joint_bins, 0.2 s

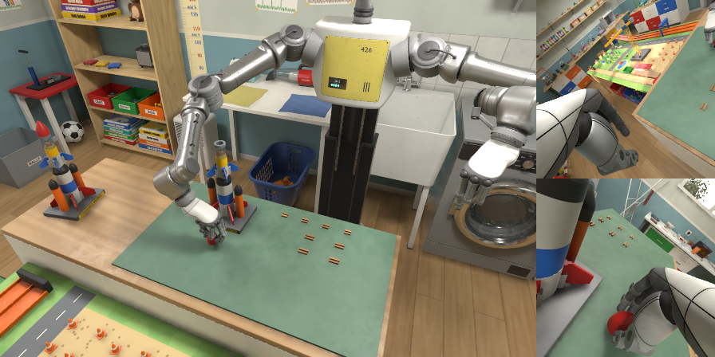R joints 62 46 -71 58 121 -62 -82, 702 -277 43, 0 0 -100, 0 100 0, 28, tips 15 27 134, 26 70 136, 7 71 135, -11 43 66. L joints 39 81 -30 120 77 -63 23, 610 372 325, -1 0 -100, -91 43 1, 13, tips 15 -30 134, 16 -71 135, 7 -47 80, -11 -44 71. Torso joints 855. Base. Camera 1328 197 830, -74 -32 -59, -39 92 -1

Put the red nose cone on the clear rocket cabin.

135 137 123 142 132 129 136 32 128 128 128 128 128 128 128 128 128 128 128 126 127 128 128 128 128 128 128 30 128 128 128 128 128 128 128 128 128 128 128 128 129 128 128 128
